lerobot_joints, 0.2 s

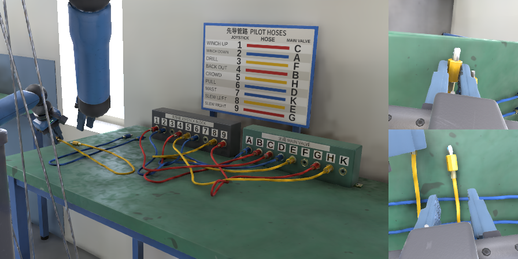R joints -30 26 81 11 -97 -47, 527 93 90, 5 25 -97, 98 -19 0, 40. L joints -5 -9 111 -5 -70 75, 495 199 36, 53 4 -85, 80 -37 48, 17. Torso joints 747. Base. Camera -865 -785 495, 92 29 -25, 31 -95 2
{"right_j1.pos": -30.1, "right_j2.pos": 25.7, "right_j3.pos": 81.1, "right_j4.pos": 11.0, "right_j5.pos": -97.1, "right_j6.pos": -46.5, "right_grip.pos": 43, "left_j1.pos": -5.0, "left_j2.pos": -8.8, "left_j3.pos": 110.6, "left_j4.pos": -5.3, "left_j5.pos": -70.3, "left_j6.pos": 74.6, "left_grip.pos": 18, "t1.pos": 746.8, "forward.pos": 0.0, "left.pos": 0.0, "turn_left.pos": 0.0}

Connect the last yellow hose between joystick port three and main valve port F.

{"right_j1.pos": -30.2, "right_j2.pos": 25.5, "right_j3.pos": 81.3, "right_j4.pos": 11.1, "right_j5.pos": -97.0, "right_j6.pos": -46.4, "right_grip.pos": 43, "left_j1.pos": -4.8, "left_j2.pos": -9.2, "left_j3.pos": 111.0, "left_j4.pos": -4.9, "left_j5.pos": -69.8, "left_j6.pos": 74.4, "left_grip.pos": 0, "t1.pos": 746.9, "forward.pos": 0.1, "left.pos": 0.0, "turn_left.pos": 0.0}
